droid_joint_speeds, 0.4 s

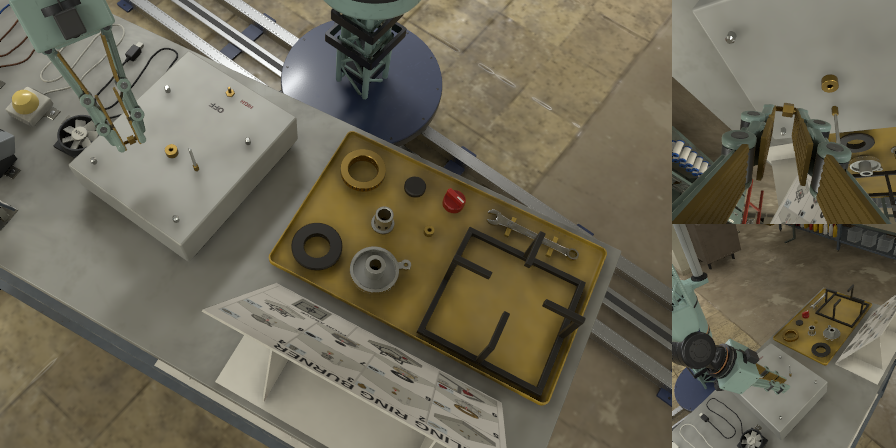R joints 8 41 115 68 38 42, 785 88 957, 20 55 -81, -94 35 1, 21. Torso joints 149. Camera 1026 701 1833, -34 -26 -90, -64 77 2

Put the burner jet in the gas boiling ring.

[0.05, 0.11, -0.04, 0.05, -0.01, -0.12, 1.00, 0.000]
